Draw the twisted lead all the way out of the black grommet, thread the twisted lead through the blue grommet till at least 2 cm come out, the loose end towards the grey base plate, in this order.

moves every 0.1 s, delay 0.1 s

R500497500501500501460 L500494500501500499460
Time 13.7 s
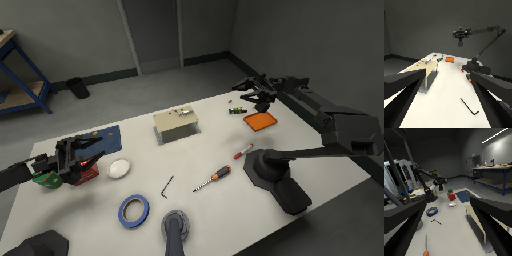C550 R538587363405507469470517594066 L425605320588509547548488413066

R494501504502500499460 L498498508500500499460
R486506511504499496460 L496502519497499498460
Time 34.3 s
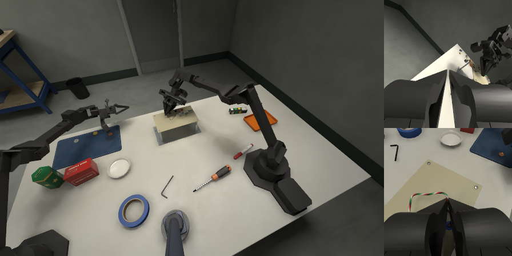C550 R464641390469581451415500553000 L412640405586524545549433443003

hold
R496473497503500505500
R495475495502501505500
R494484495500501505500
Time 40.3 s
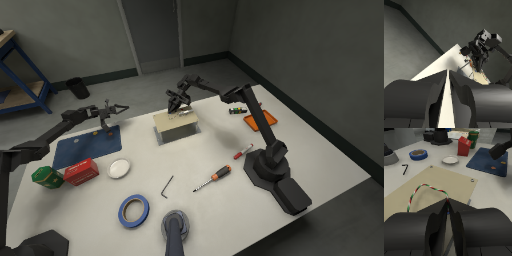C550 R467643394457557431416501554000 L412641405586524545549433443003

hold
hold
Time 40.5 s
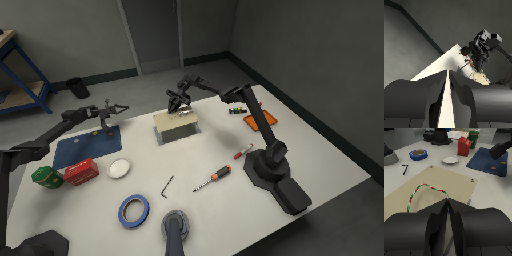C550 R467643394457557431416501554000 L412641405586524545549433443003

hold
hold
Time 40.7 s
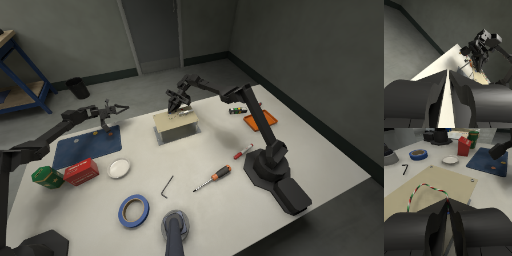C550 R467643394457557431416501554000 L412641405586524545549433443003

R500493503501500502516
hold
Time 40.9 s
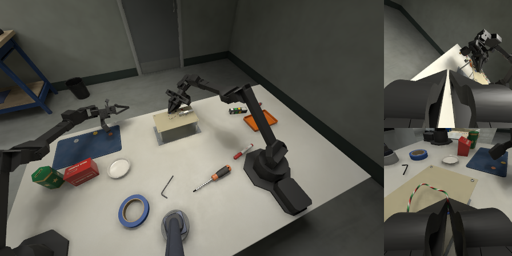C550 R467643394457557431416501554000 L412641405586524545549433443003

hold
hold
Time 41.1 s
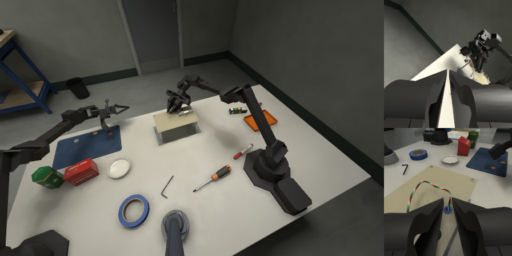C550 R467643394457557431416501554016 L412641405586524545549433443003

hold
hold
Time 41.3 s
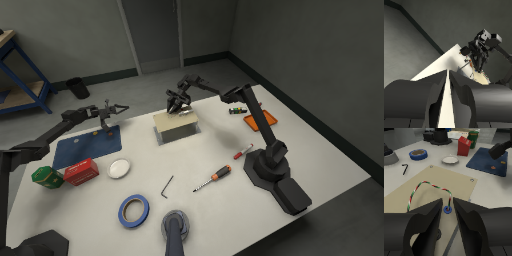C550 R467643394457557431416501554016 L412641405586524545549433444003

hold
hold
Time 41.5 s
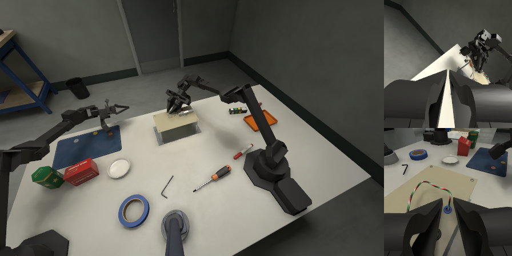C550 R467643394457557431416501554016 L412641405586524545549433444003

hold
hold
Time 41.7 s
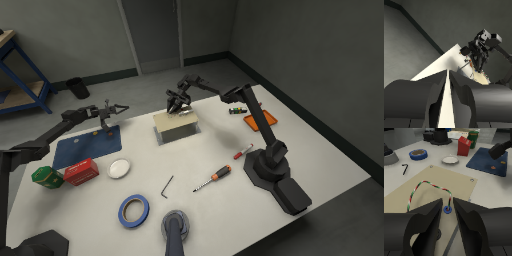C550 R467643394457557431416501554016 L412641405586524545549433444003

hold
hold
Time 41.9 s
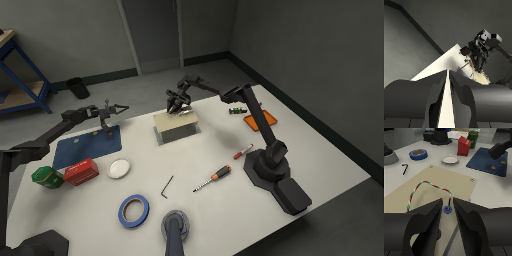C550 R467643394457557431416501554016 L412641405586524545549433444003

hold
hold
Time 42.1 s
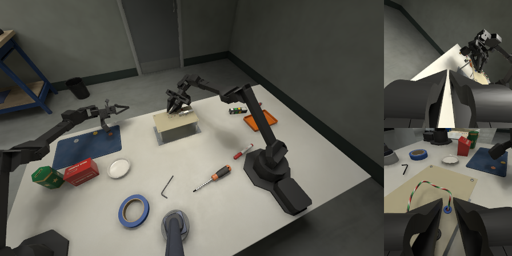C550 R467643394457557431416501554016 L412641405586524545549433444003

hold
R499490501
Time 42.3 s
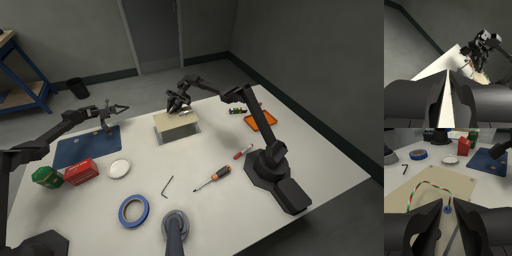C550 R467643394457557431416501554016 L412641405586524545549433444003

R496477499503500504500
R494464497504500505500
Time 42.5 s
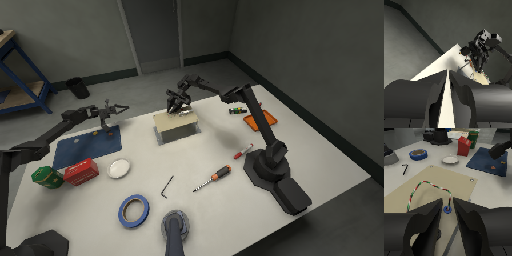C550 R467643394457557431416501554016 L412641405586524545549433444003

R492459495
R492457495505499506500
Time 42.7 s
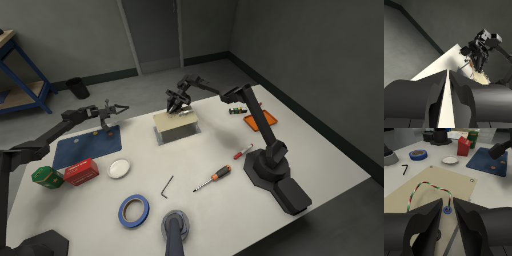C550 R467643394457557431416501554016 L412641405586524545549433444003

hold
R496463497
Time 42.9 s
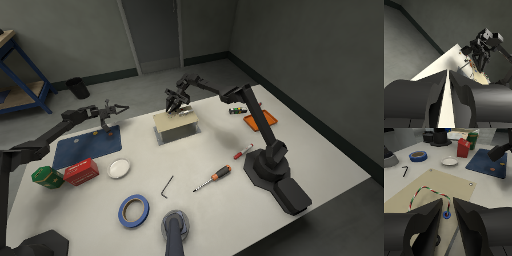C550 R466641394456557431416501554016 L412641405586524545549433444003

hold
R497467498504500506484
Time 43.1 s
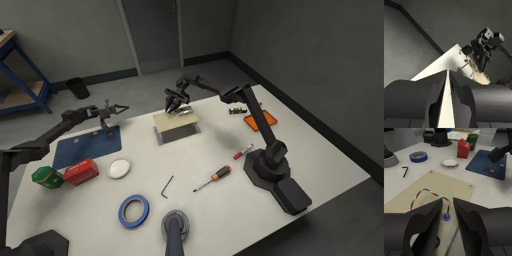C550 R466640393456558431416501554016 L412641405586524545549433444003

hold
hold
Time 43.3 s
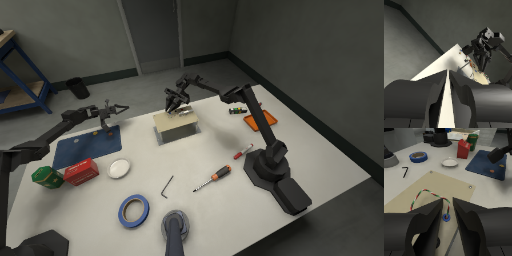C550 R466640393456557431416500554010 L412641405586524545549433444003

hold
R498472499
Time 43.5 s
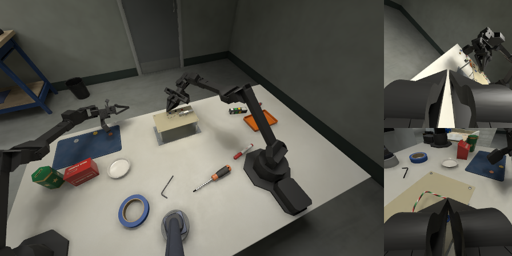C550 R466639393456557431416500554000 L412641405586524545549433444003

R500476501504500504500
R502480503
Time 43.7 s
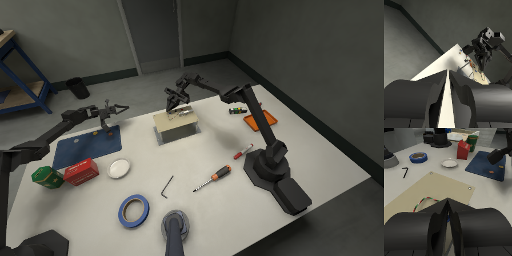C550 R466639393456557431416500554000 L412641405586524545549433444003

R504483504
R505486505503501503500
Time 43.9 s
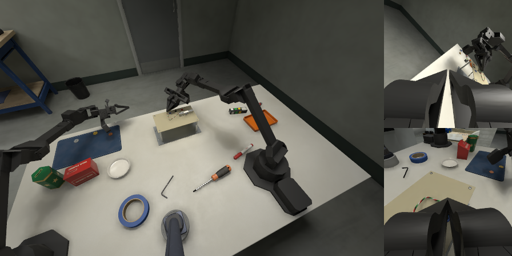C550 R466639393456557431415500553000 L412641405586524545549433444003

R505496505501501501500
R504505504500501500500
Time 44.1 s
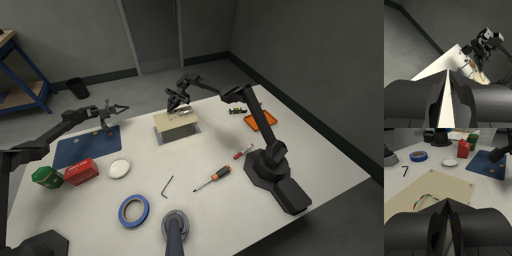C550 R467641394456557431416500554000 L412641405586524545549433444003

R503506503
R499486500502500503500 L500481501503500499500
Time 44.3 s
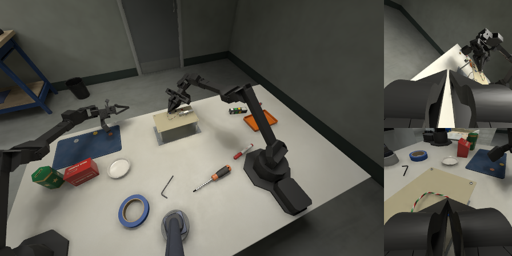C550 R467642394456557431416500554000 L412641405586525545549433444003

R499482500
R499481500
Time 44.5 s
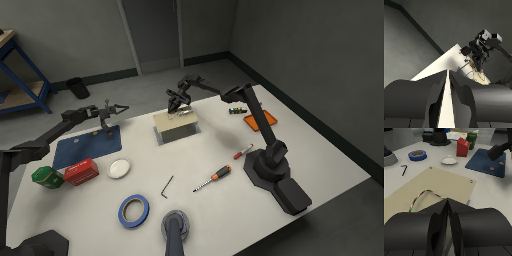C550 R467642394455557431416500555000 L412641405586524545549433444003

hold
hold
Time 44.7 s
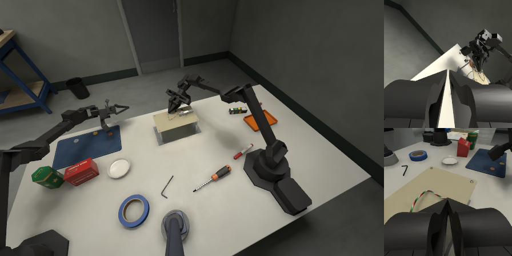C550 R467642394456557431416501554000 L412641405586524545549433444003

hold
hold
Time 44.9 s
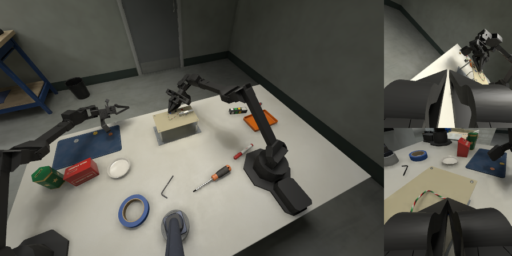C550 R467642394456557431416501554000 L412641405586524545549433444003

hold
hold
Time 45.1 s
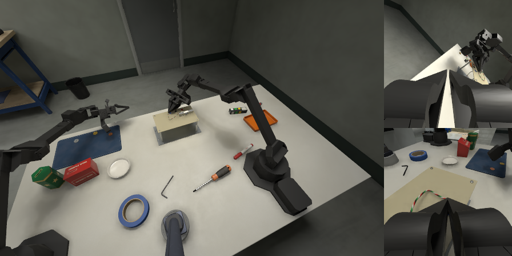C550 R467642394456557431416501554000 L412641405586524545549433444003

hold
hold
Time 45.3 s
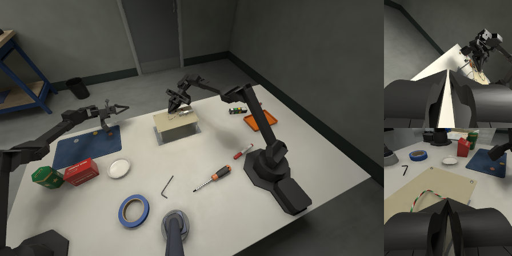C550 R467642394456557431416501554000 L412641405586524545549433444003

hold
hold
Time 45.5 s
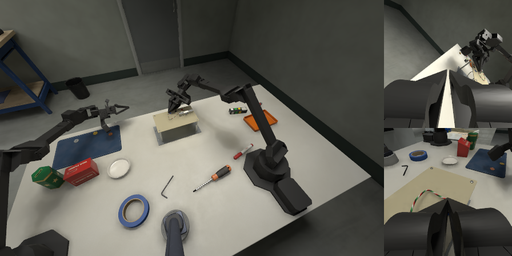C550 R467642394456557431416501554000 L412641405586524545549433444003

hold
hold
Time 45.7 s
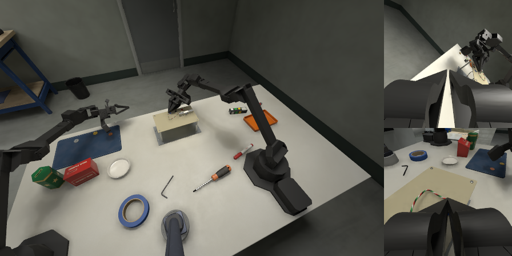C550 R467642394456557431416501554000 L412641405586524545549433444003

hold
hold
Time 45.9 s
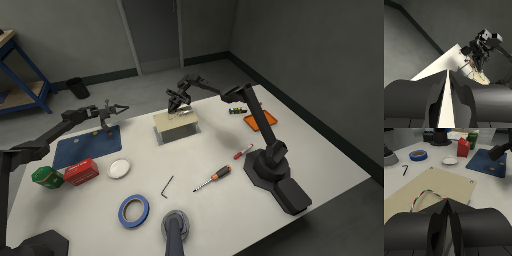C550 R467642394456557431416501554000 L412641405586524545549433444003

hold
hold
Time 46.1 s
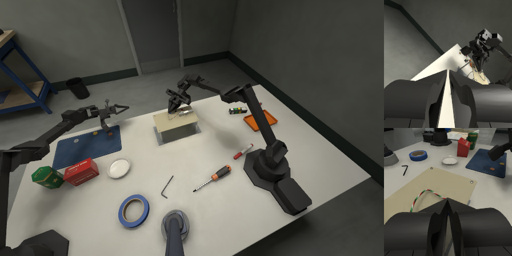C550 R467642394456557431416500554000 L412641405586524545549433444003

hold
hold
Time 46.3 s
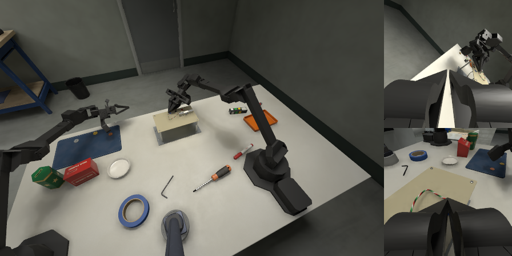C550 R467642394456557431416500554000 L412641405586524545548433444003

hold
hold
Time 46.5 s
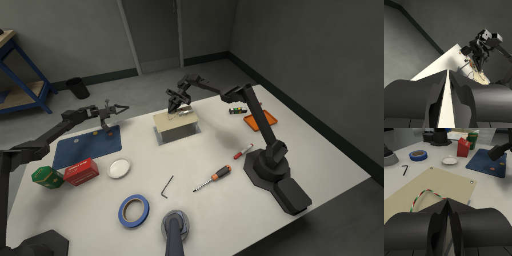C550 R467642394456557431416500554000 L412641405586524545548433444003

hold
hold
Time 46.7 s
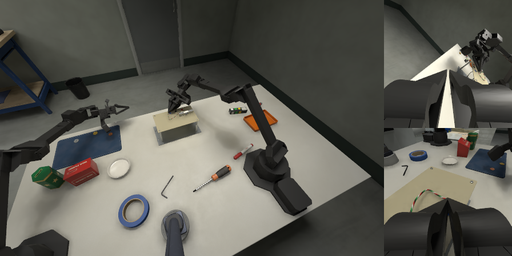C550 R467642394456557431416500554000 L412641405586524545548433444003

hold
hold
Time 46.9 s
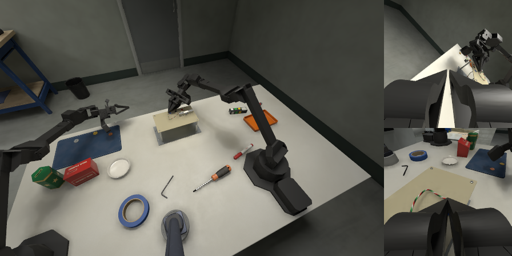C550 R467642394456557431416500554000 L412641405586524545548433444003

R498483500502500503512
hold
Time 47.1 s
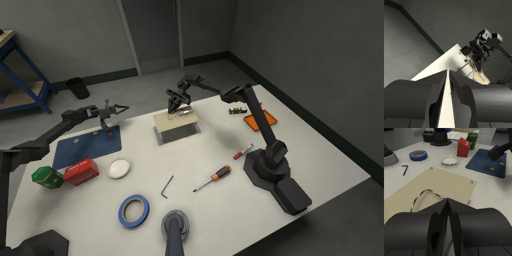C550 R467642394456557431416500554000 L412641405586524545548433444003

hold
hold
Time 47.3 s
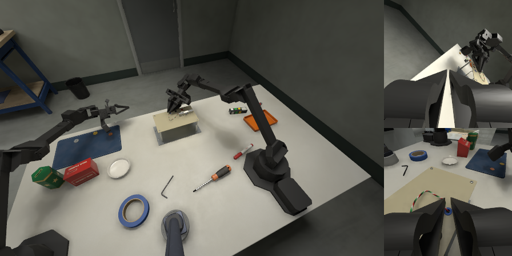C550 R467642394456557431416500554012 L412641405586524545548433443003

R499483502502500502500
R502484507
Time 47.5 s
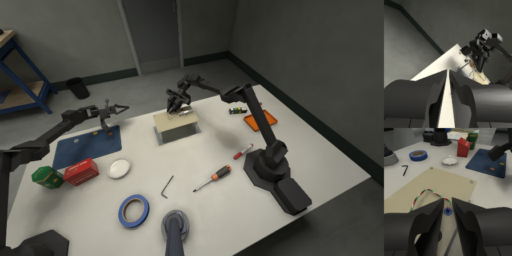C550 R467642394456557431416500554012 L412641405586524545548433443003

R507481513502502501540
R515466519505507500540
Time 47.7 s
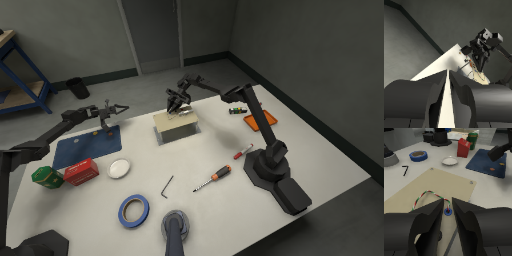C550 R467641395456557431416500554012 L412641405586524545548433443003

R522451522508512499540
R524441520512516498540
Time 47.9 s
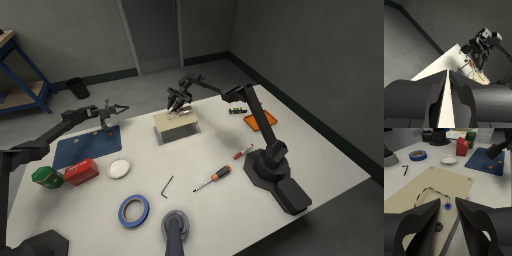C550 R470641397455558432418503557027 L412641405586524545548433444003

R523437517514518498534
R521444513514518498500
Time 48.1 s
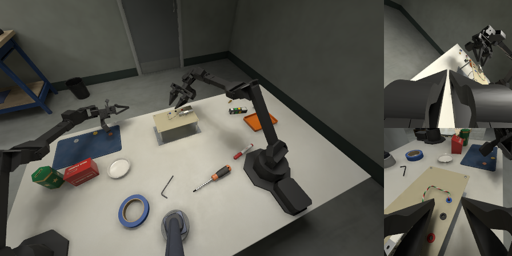C550 R473635400452563439423503563045 L412641405586524545548433443003

R519453510512517498500
R515459507510513499500
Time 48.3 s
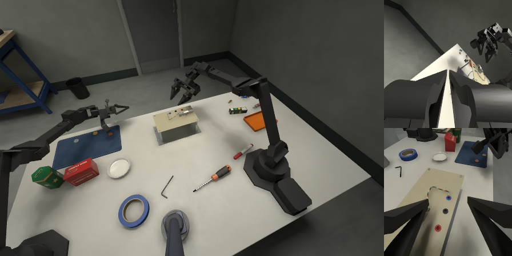C550 R476630402449568447429502570063 L412641405586524545548433443003

R511464505508510500500
hold
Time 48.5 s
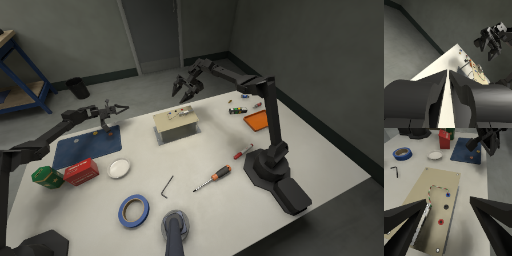C550 R479627403447571453434501575066 L412641405586524545548433443003

hold
hold
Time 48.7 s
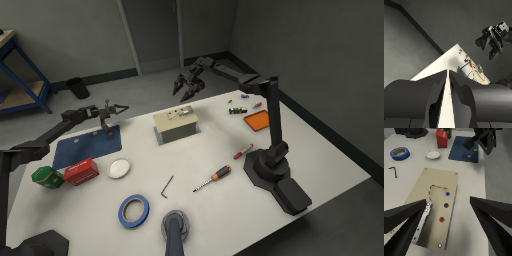C550 R479626404447572455436501577066 L412641405586524545548433443003

hold
hold
